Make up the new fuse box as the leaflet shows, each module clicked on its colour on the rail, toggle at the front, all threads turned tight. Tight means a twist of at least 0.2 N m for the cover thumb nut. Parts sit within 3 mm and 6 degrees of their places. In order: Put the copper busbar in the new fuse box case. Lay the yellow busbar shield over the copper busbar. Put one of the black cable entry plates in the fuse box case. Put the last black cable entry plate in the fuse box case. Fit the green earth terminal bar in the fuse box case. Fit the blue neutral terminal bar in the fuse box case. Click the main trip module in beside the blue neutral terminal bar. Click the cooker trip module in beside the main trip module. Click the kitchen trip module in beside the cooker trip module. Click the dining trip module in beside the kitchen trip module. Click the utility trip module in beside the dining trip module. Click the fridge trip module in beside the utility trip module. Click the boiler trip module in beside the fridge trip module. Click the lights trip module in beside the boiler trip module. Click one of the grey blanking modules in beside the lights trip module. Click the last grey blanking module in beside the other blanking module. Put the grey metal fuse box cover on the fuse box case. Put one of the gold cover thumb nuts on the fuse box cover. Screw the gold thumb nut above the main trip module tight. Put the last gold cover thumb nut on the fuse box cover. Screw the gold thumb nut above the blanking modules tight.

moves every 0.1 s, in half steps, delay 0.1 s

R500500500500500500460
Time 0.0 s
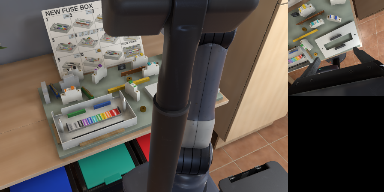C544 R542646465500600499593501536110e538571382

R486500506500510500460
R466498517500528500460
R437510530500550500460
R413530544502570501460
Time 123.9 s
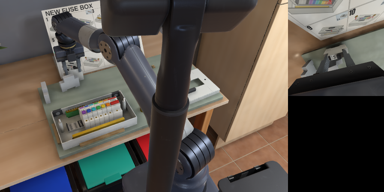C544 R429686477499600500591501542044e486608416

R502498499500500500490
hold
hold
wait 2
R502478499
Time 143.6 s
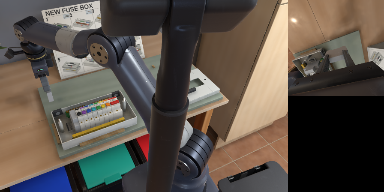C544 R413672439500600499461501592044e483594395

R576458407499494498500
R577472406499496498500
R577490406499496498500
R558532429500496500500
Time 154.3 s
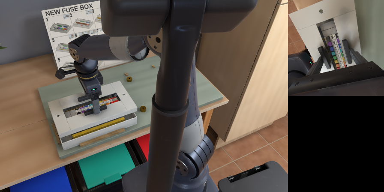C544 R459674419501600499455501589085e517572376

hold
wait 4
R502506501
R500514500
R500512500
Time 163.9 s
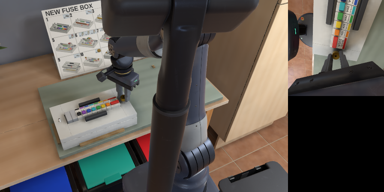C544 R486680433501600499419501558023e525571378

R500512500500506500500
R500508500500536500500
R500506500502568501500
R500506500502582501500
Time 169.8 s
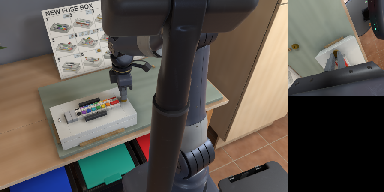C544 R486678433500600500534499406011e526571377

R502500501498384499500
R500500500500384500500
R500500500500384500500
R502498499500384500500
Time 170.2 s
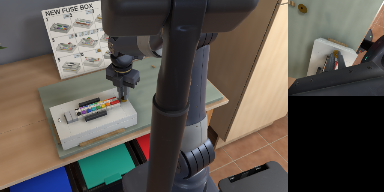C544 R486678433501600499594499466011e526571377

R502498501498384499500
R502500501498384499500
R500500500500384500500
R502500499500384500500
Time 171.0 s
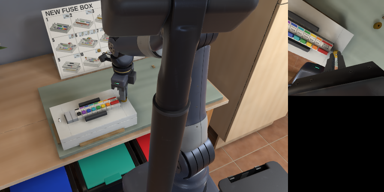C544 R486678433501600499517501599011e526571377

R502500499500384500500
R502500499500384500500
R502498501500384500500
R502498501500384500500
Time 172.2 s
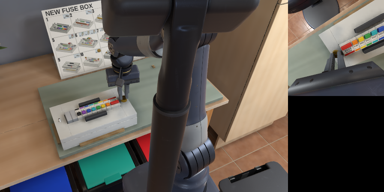C544 R486679433501600499401500483011e525571377

R500510500500618500500
R500510500500620500500
R501510498500618500500
R501510498500618500500
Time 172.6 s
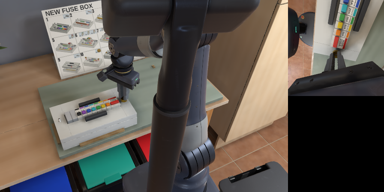C544 R486679433500600499423500563011e525571377

R501510498500618500500
R501510498500618500500
R501510498500618500500
R501510498500618500500
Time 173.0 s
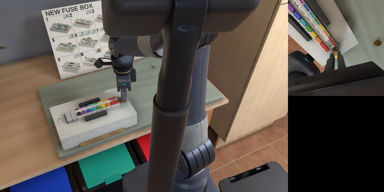C544 R486679433500600500499500600011e526571377

R500510500500618500500
R500510500500618500500
R500510500500620500500
R500510500500620500500
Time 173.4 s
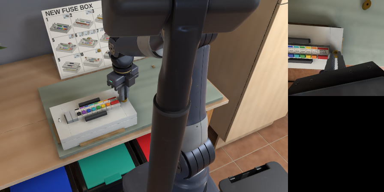C544 R486679433501600499576500565011e525571377

R500510500500618500500
R500510500500618500500
R500510500500620500500
R500510500500620500500
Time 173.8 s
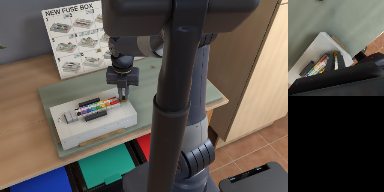C544 R486679433500600499599500484011e525571377

R500510500500620500500
R500510500500618500500
R500510500500620500500
R500510500500618500500
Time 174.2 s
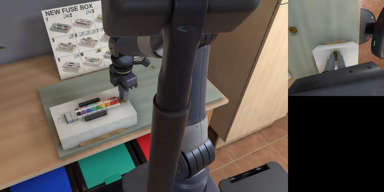C544 R486679433500600499550499413011e526571377

R500510500500620500500
R500510500500620500500
R500510500500612500500
R500510500500570500500
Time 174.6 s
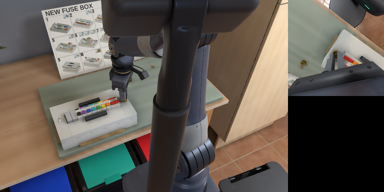C544 R486679433500600499476499403011e525571377

hold
R500510500500506500500
hold
hold
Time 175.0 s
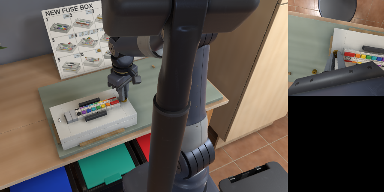C544 R486679433500600499439500420011e525571377

R500502500
R500496500500494500500
R500494500500452500500
R502496501500408500500
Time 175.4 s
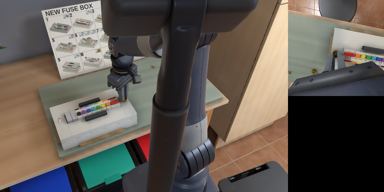C544 R486679433500600499444499417011e526571377

R502498501500388500500
R502500499500386500500
R501500498500386500500
R500500500500382500500
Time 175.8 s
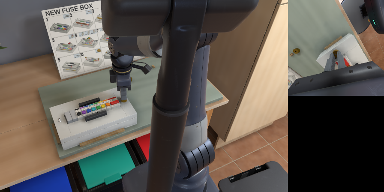C544 R486679433500600499524499403011e526571377

R502500501500384500500
R502500501498386499500
R502498501498384499500
R502500501500384500500
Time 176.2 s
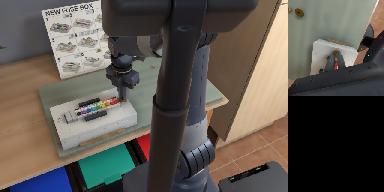C544 R486679433501600499585499447011e526571377

R502500499500386500500
R501500498500384500500
R500500500500384500500
R502500501498384499500
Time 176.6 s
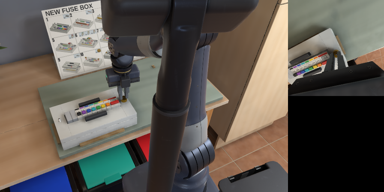C544 R486679433500600500591500541011e526571377

R502498501498386499500
R502498501500384500500
R502500499500384500500
R501500498500382500500
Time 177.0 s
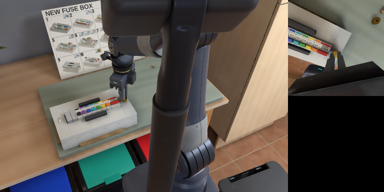C544 R486678433500600499527500596011e526571377

R500500500500384500500
R502500501500386500500
R502500501500386500500
R502500499500384500500
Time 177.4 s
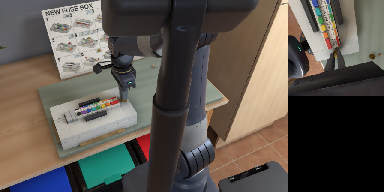C544 R486679433500600499443501582011e526571377

R502500499500384500500
R500498500500384500500
R500498500500384500500
R502500501500392500500
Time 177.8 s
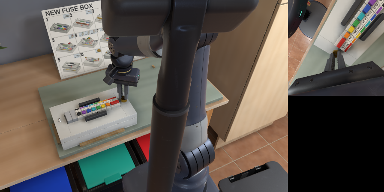C544 R486678433500600500401500510011e526571377

R502508499500430500500
R502512499500484500500
R500510500500546500500
R500510500500594500500
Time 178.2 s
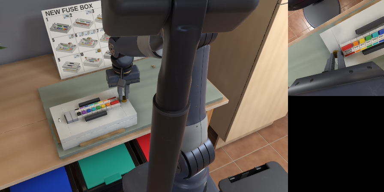C544 R486679433500600500403500475011e526571377

R500510500500614500500
R500510500500618500500
R501510498500620500500
R501510498500618500500
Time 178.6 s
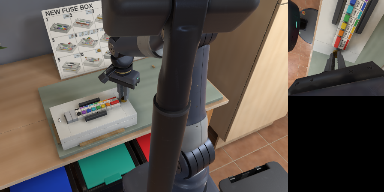C544 R486679433500600500416500554011e525571377

R501510498500618500500
R501510498500620500500
R501510498500618500500
R501510498500618500500
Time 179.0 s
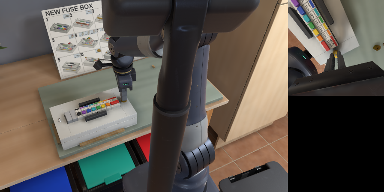C544 R486679433500600500477500597011e525571377

R501510498500618500500
R501510498500620500500
R500510500500620500500
R500510500500618500500
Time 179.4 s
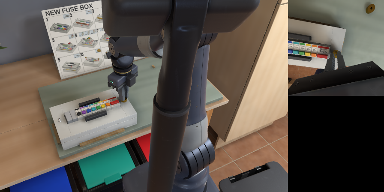C544 R486679433500600499560500580011e525571377

R498510499500618500500
R500510500500618500500
R500510500500618500500
R500510500500618500500
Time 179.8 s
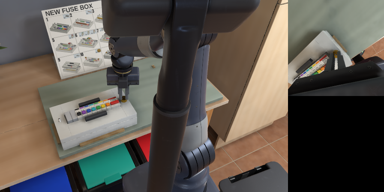C544 R486679433500600499600500495011e525571377

R500510500500620500500
R500510500500620500500
R500510500500618500500
R500510500500618500500
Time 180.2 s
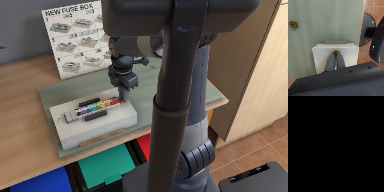C544 R486679433500600499560499420011e525571377

R500510500500620500500
R500510500500620500500
R500510500500620500500
R500510500500610500500
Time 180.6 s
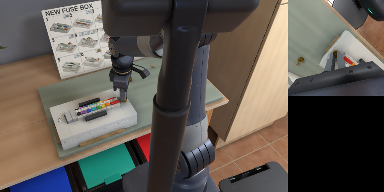C544 R486679433500600499487499401011e525571377

R500510500500570500500
R500510500500528500500
hold
hold
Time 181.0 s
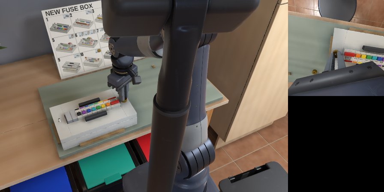C544 R486679433500600499439499421011e525571377

R501502498
R501496498500492500500
R500494500500452500500
R502496501500410500500
R502500501500390500500
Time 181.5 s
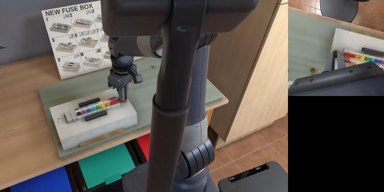C544 R486679433500600499445499416011e526571377

R502500501500384500500
R502500501500384500500
R502498499500382500500
R501498498500384500500
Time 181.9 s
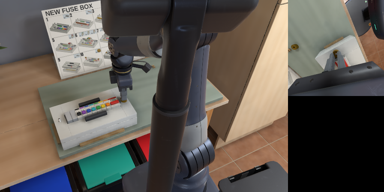C544 R486679433500600499534499406011e526571377

R500500500498384499500
R502500501498384499500
R502500501500384500500
R502500499500386500500
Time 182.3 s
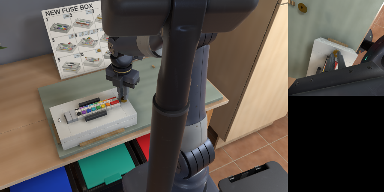C544 R486679433501600499590499456011e526571377

R500500500500384500500
R500500500500384500500
R502500501498384499500
R502500499498384499500
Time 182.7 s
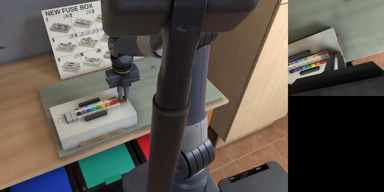C544 R486679433500600500586500551011e526571377

R502500501500384500500
R502498501500382500500
R502498499500384500500
R501500498500384500500
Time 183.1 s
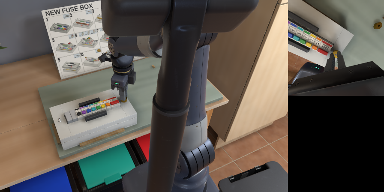C544 R486679433501600499516501599011e526571377

R500500500500382500500
R502500501500384500500
R502500501500384500500
R502500501500384500500
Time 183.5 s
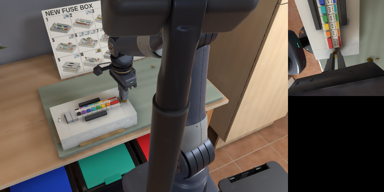C544 R486679433500600499435501576011e526571377

R500498500498386499500
R502498499498384499500
R502502499500390500500
R502508499500432500500
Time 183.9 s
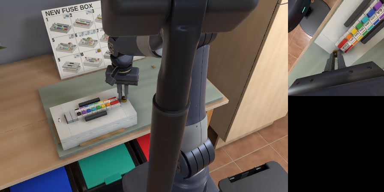C544 R486679433501600499400501499011e525571377

R500512500500484500500
R500510500500544500500
R500510500500592500500
R502510501500614500500
